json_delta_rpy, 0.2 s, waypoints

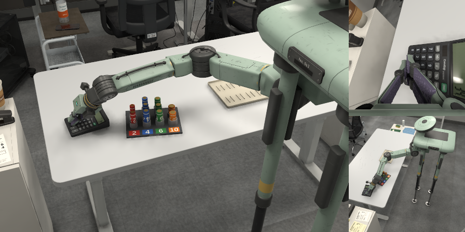R 647 651 49, 47 50 -73, 21 -87 -45, 0. Base. Camera -594 691 956, 75 -27 -61, -35 -94 -1

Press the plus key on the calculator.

{"arm": {"position": {"x": 35.7, "y": -9.5, "z": -1.4}, "rotation": {"roll": 0.0, "pitch": -0.1, "yaw": 0.4}}, "base": {"forward": -0.1, "left": -0.2, "turn_left": 0.0}}
